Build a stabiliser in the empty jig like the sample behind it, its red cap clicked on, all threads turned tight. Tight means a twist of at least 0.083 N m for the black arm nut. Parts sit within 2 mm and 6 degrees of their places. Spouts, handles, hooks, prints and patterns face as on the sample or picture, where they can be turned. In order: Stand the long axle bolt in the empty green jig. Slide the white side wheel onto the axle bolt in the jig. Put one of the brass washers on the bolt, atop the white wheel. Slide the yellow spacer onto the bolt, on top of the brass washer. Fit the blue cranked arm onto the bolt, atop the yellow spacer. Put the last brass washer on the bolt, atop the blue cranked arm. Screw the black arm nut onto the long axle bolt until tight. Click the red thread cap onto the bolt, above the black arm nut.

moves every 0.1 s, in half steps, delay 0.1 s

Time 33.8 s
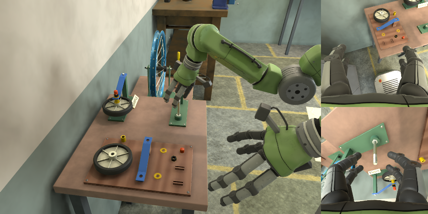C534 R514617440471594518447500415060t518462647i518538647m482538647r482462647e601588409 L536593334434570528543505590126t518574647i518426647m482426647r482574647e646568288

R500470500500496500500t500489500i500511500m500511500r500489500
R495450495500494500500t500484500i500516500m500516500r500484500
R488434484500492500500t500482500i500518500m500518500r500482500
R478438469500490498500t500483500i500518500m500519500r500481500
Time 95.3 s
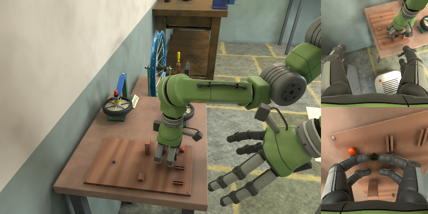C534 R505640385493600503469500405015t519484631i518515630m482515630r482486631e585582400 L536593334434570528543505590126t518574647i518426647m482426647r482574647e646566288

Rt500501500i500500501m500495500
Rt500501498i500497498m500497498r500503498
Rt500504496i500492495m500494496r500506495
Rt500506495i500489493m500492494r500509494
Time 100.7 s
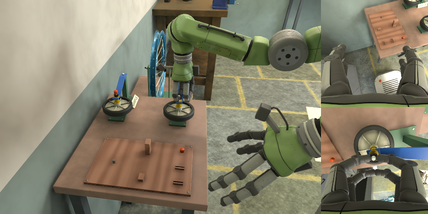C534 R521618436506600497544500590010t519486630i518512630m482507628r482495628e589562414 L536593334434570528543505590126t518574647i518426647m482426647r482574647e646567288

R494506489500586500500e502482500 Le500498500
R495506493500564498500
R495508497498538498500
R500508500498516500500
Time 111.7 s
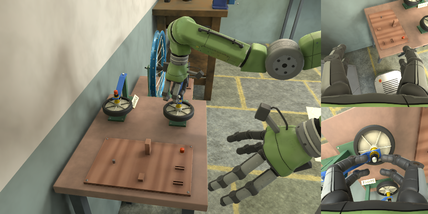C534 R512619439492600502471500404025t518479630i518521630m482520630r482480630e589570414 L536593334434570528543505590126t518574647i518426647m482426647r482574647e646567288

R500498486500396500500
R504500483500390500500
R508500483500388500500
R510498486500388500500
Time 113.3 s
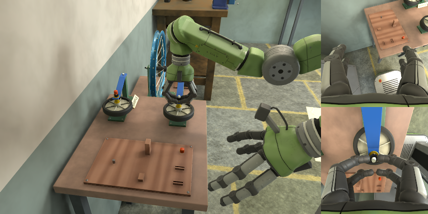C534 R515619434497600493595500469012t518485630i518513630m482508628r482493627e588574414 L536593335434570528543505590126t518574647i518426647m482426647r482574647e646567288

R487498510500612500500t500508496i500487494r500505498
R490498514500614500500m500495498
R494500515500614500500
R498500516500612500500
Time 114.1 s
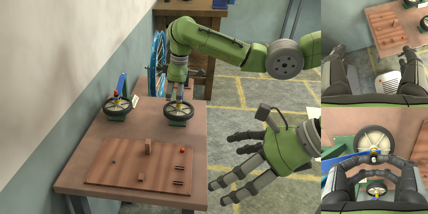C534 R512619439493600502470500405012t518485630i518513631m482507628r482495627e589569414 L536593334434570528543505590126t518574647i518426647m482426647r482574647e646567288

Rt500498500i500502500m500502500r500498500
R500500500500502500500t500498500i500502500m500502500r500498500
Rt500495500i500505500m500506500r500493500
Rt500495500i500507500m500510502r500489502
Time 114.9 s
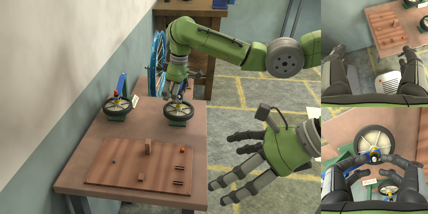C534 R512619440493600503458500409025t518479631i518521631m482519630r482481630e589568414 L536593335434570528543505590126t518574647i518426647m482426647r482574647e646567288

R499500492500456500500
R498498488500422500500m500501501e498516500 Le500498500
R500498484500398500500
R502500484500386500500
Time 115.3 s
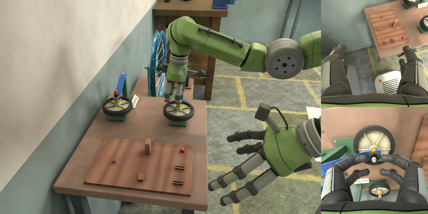C534 R512619438492600500495500400025t519479631i518521631m482520630r482480630e589571414 L536593334435570528543505590126t518574647i518426647m482426647r482574647e646567288

R506500483500382500500
R510498485500382500500
R512498486500382500500
R517500490500382500500t500505500i500495500m500495500r500504500
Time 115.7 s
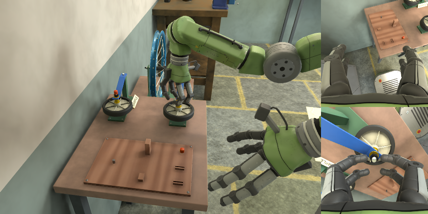C534 R513619434495600495572500431025t519479631i518521631m482520631r482480630e588573414 L536593334434570528543505590126t518574647i518426647m482426647r482574647e646567288

R517500494500382500500r500505500
R518498496500390500500t500505500i500495500m500495500
R514498498500406500500t500503500i500495500m500495500r500505500
R510498501498432500500t500503500i500495500m500495500r500505500
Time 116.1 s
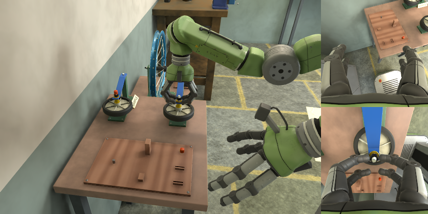C534 R517619433500600493600500505016t519484631i518516631m482516631r482484630e588575414 L536593335434570528543505590126t518574647i518426647m482426647r482574647e646567288

R506500501500466500500t500503500i500495500m500495500r500505500
R502500500500502500500t500500499i500497498m500498499r500501499
R496500499500544500500t500502498i500494496m500495497r500504497
R490500499500578500500t500505496i500490493m500492494r500507495
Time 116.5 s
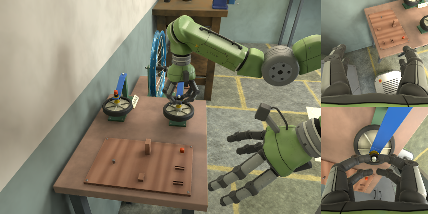C534 R518619433501600493598500521013t519485631i518514631m482511630r482489630e588574414 L536593334434570528543505590126t518574647i518426647m482426647r482574647e646567288

R486500502500602500500t500507496i500489494m500492495r500508495e502494500
R484498504500614500500t500508496i500488494m500492496r500508496e500496500
R485498508500618500500r500506498
R487498510500618500500
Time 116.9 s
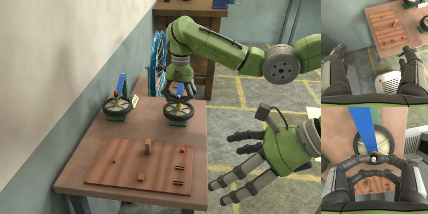C534 R514619434496600493586500449011t519485630i518512630m482506627r482493627e588573414 L536593334434570528543505590126t518574647i518426647m482426647r482574647e646566288

R490498514500618502500
R494498515500618502500
R498498516500618500500
R500498516500612500500t500505497i500492496m500496498r500504498
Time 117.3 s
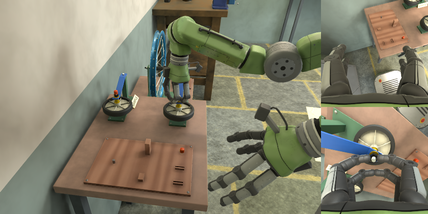C534 R512619437492600499518500402011t519486630i518512631m482506628r482493628e589570414 L536593334434570528543505590126t518574647i518426647m482426647r482574647e646566288

R502498514500594500500t500501500i500498500m500499500r500501500
R503498510500568500500t500499500i500501500m500501500r500499500
R503498506500534500500t500498500i500501500m500502500r500498500
R502500502500510500500t500498499i500502499m500502499r500498499
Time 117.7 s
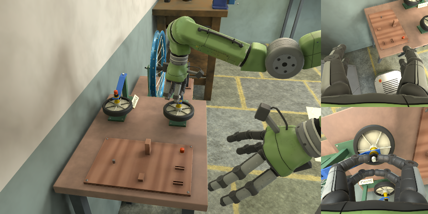C534 R512619440493600503459500409013t519484631i518514631m482507628r482493628e589568414 L536593334434570528543505590126t518574647i518426647m482426647r482574647e646566288

Rt500497499i500502499m500503500r500497500
Rt500494500i500507499m500510501r500490501
Rt500496500m500511502r500490502
Ri500504500r500491502
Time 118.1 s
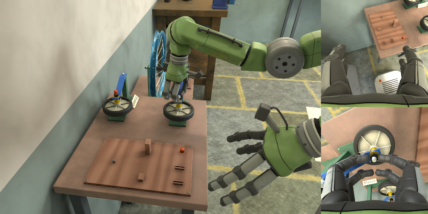C534 R512619440493600503457500410022t519480630i518518630m482512628r482487628e589568414 L536593334434570528543505590126t518574647i518426647m482426647r482574647e646566288

Rm500506502
Rt499501500r500497501
R501498496500476500500t499501501
R499498490500444500500
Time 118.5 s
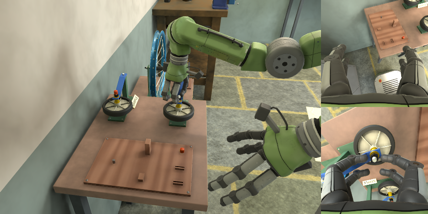C534 R512619440493600503459500409025t519479630i518521630m482520630r482480630e589569414 L536593334434570528543505590126t518574647i518426647m482426647r482574647e646566288

R498500486500414500500
R500500484500396502500
R504498483500388502500e498518500 Le502500500
R508498485500388500500e498516502
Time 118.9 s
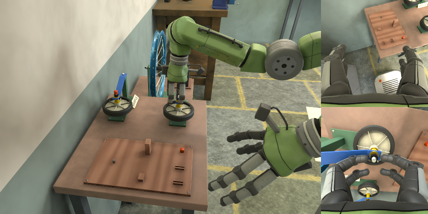C534 R512619437492600498522500403025t518480631i518521630m482520631r482480630e589571414 L536593334434570528543505590126t518574647i518426647m482426647r482574647e646566288

R512500486500386500500e496512503
R513500488500386500500t500502499i500499500m500499500r500501500e496510503 Le498504500
R515498490500386500500t500505499i500495500m500495500r500504500e494510503 Le500498500
R517498494500388500500t500505500
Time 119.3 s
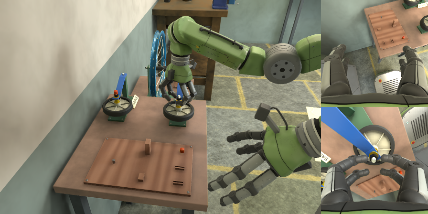C534 R514619434496600493587500450024t518481631i518520630m482520631r482480630e588574414 L536593335434570528543505590126t518574647i518426647m482426647r482574647e646567288

R516500496500400500500i500495500m500495500r500504500
R512500498500418500500t500503500i500495500m500495500r500504500
R510500501500448500500i500495500m500495500r500504500
R506500501t500498500i500498500m500495500r500504501
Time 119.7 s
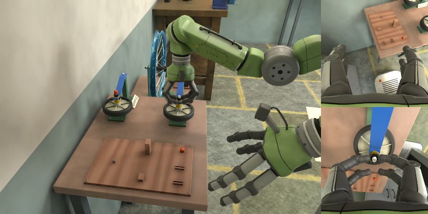C534 R517619433501600492599500515014t518485631i518515631m482514631r482485630e588575414 L536593335434570528543505590126t518574647i518426647m482426647r482574647e646567288

R498498500500520500500i500501500r500504501
R492498499500556500500t500502498i500496498m500498498r500502498
R488500500500586500500t500506497i500492496m500494496r500506496
R486500502500604500500t500508496i500488494m500491494r500509494
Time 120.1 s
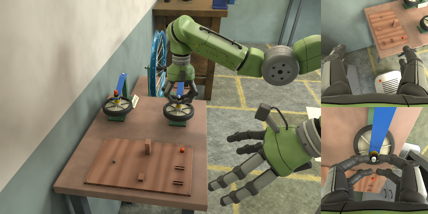C534 R516619433499600492600500493014t518484630i518514630m482510630r482489630e588574414 L536593335434570528543505590126t518574647i518426647m482426647r482574647e646567288

R487498506500612500500i500489494r500507496
R487498510500612500500t500508497i500487494m500494497r500506497
R490498514500614500500
R492498515500614500500
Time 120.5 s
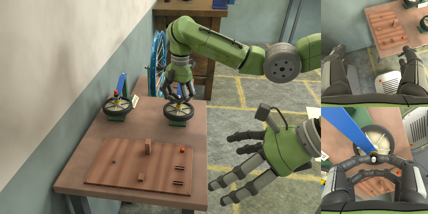C534 R513619435494600495564500423011t518486630i518513630m482505627r482493627e588571414 L536593334434570528543505590126t518574647i518426647m482426647r482574647e646567288

R496500517500614500500i500487493
R498500516500612500500i500488494m500495498r500505498e502494498
R502500514500600500500t500503498i500494497m500498499r500502499e502496498
R504500512500582500500t500499500i500500501m500501500r500500499e502496498
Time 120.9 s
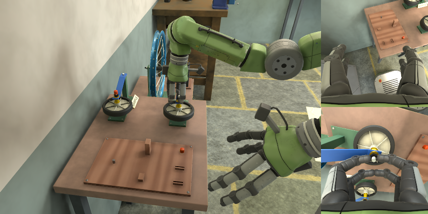C534 R512619438492600501488500401011t518486631i518513631m482505627r482493628e589570414 L536593334434570528543505590126t518574647i518426647m482426647r482574647e646567288

R503500508500552500500i500501500r500499500
Rt500498500i500502500m500502500r500498500
R502500500502504500500t500498500i500502499m500502500r500497500
Rt500496500i500504500m500504500r500496500
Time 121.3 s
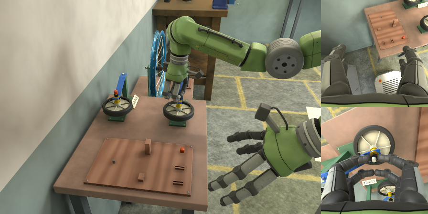C534 R512619440493600503458500409015t518484631i518515631m482507627r482491628e589569414 L536593334434570528543505590126t518574647i518426647m482426647r482574647e646566288

Rt500494500i500507500m500511502r500491502
Rt500497500i500505500m500511503r500491503
Rm500509502r500492502
hold
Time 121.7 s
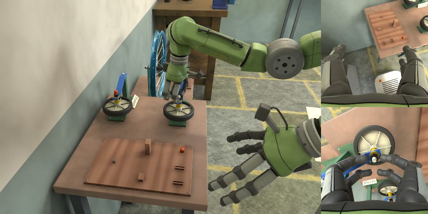C534 R512619440493600504458500409026t518479631i518520631m482517629r482483630e589569414 L536593335434570528543505590126t518574647i518426647m482426647r482574647e646566288

R500498498500490502500m500503501r500498501
R499498494500460502500
R499500490500426500500
R500500486500402500500
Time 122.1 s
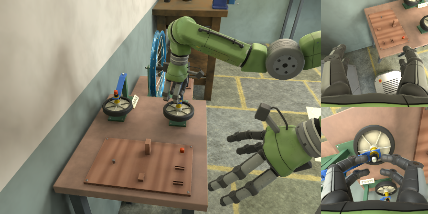C534 R512619439492600502476500403025t518479631i518521631m482520631r482480631e589570414 L536593334434570528543505590126t518574647i518426647m482426647r482574647e646566288

R502498484500388500500
R506500483500382500500
R510500485500382500500
R514500488500382500500
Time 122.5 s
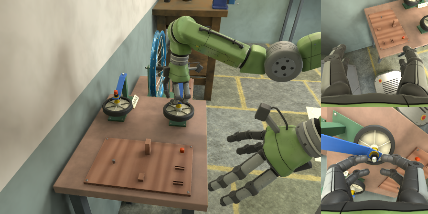C534 R513619435493600496554500416025t518479631i518521631m482520631r482480631e589572414 L536593335434570528543505590126t518574647i518426647m482426647r482574647e646566288

R515498490500382500500t501505500i500496500m500496500r500504500
R517498492500382500500t501506500i500494500m500495500r500505500
R518500496500388500500m500495500r500505500
R514498498500406500500t500499500i500494500m500495500r500505500
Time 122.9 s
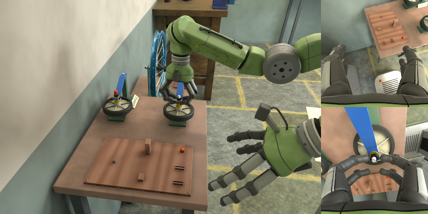C534 R516619433498600492599500485017t519484631i518517631m482517631r482483631e588574414 L536593334434570528543505590126t518574647i518426647m482426647r482574647e646566288

R510498501500430500500i500494500m500495500r500505500
R506498501500462500500m500495500r500505500
R502500500500498500500t500502498i500497497m500498498r500502498
R496500499500540500500t500506497i500494495m500495496r500505496e502502500
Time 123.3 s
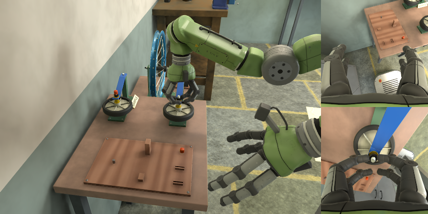C534 R518619433502600492596500527014t519482631i518512632m482512631r482489631e588574415 L536593335434570528543505590126t518574647i518426647m482426647r482574647e646566288

R490500499500574500500t500508496i500491493m500492494r500508494
R486498502500600500500
R484498502500612500500t500508497i500488494m500493497r500507497
R487498506500618500500
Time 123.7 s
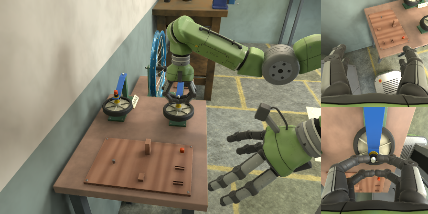C534 R515619434497600492596500470011t519485630i518512630m482507626r482494626e588573414 L536593335434570528543505590126t518574647i518426647m482426647r482574647e646567288

R487498510500618500500
R490498514500618500500
R492498515500618500500e504494499
R498498516500616500500e504496499
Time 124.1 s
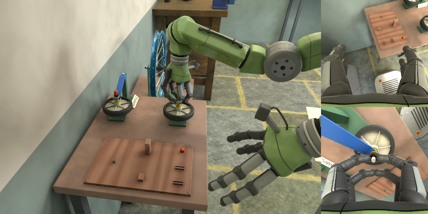C534 R512619436493600497540500408011t519485630i518512631m482506627r482494627e589571414 L536593334434570528543505590126t518574647i518426647m482426647r482574647e646567288

R500498518500612500500t500505498i500491496m500496499r500504499
R502498516500596500500t500501500i500498499m500499500r500501500
R503500510500572500500t500499500i500501500m500501500r500499500
R503500506500538500500t500498500i500501500m500502500r500498500
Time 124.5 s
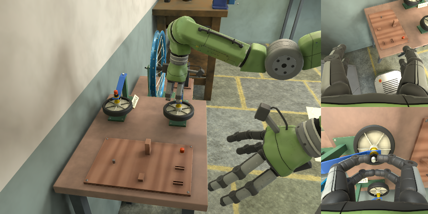C534 R512619439492600502467500406012t519485631i518513631m482507628r482494628e589569414 L536593334434570528543505590126t518574647i518426647m482426647r482574647e646566288

R502500502t500498499i500502499m500502499r500498499
Rt500497500i500502500m500503500r500497500
Rt500494500i500507500m500509501r500490501
Rt500496500m500510502r500490502
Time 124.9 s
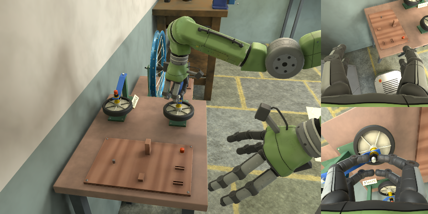C534 R512619440493600503457500410017t519482630i518515631m482509627r482491627e589569414 L536593334434570528543505590126t518574647i518426647m482426647r482574647e646566288

Rt500498500i500505499m500509502r500491502
Rt500501500m500505502r500495502
Rm500503501r500497501
R502498498500484500500m500502501r500498501
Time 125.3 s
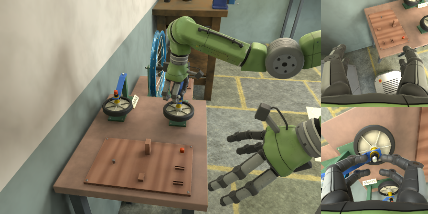C534 R512619440493600503458500409026t519479630i518521630m482519630r482481630e589569414 L536593334434570528543505590126t518574647i518426647m482426647r482574647e646566288

R499498492500454500500
R498498488500424500500
R500500484500402500500
R504500483500392502500
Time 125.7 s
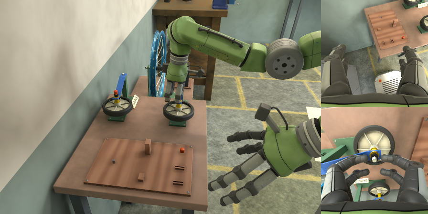C534 R512619438492600500496500400025t519480630i518521630m482520630r482480630e589570414 L536593334434570528543505590126t518574647i518426647m482426647r482574647e646566288

R506500483500388502500
R510500485500388500500
R512498486500386500500
R515498490500386500500t500505500i500495500m500495500r500505500
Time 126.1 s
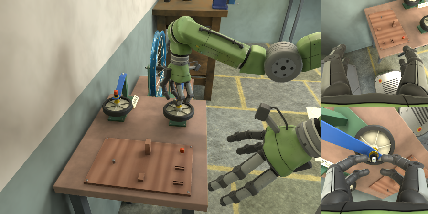C534 R513619434494600494570500428025t519480630i518521630m482520630r482480630e589572414 L536593334434570528543505590126t518574647i518426647m482426647r482574647e646566288

R515500494502386500500
R516500496500396500500t500505500r500505500
R514498498500412500500t499500500i500495500m500495500r500505500
R510498501500440500500t500497500i500495500m500495500r500505500e498512500
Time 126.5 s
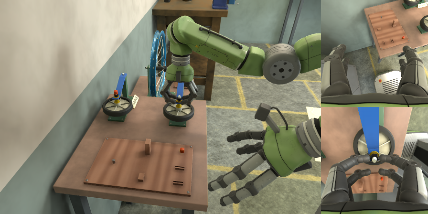C534 R516619433500600492600500498016t519485630i518516630m482516630r482485630e588574414 L536593334434570528543505590126t518574647i518426647m482426647r482574647e646566288

R506500499500470500500m500495500r500505500
R500500500500506500500t500499500i500499500m500499500r500501500
R494498499500546500500t500504499i500497498m500497498r500503498
R490500499500578500500t500507497i500493496m500494496r500506496
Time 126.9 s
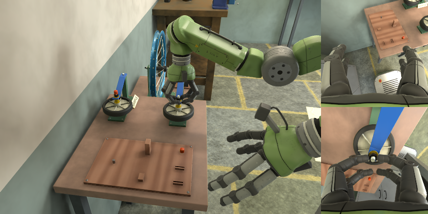C534 R517619433500600492599500511015t519482630i518513630m482512630r482489631e588575414 L536593335434570528543505590126t518574647i518426647m482426647r482574647e646567288

R486500502500598500500t500508496i500490494m500491494r500509494
R487498506500608500500
R487498510500612500500t500508497i500488494m500493497r500507497
R489498512500614502500m500494498
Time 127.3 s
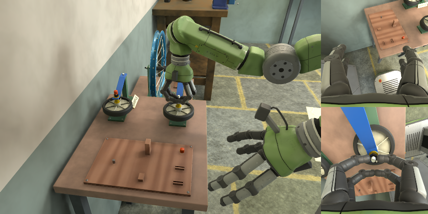C534 R514619434496600494582500443011t518485629i518512630m482507627r482494627e588572414 L536593334434570528543505590126t518574647i518426647m482426647r482574647e646567288

R492498513500614502500
R496500515500612500500
R498500516500612500500
R500500516500606500500t500504498i500493496m500496498r500504498e500496500 Le500498500
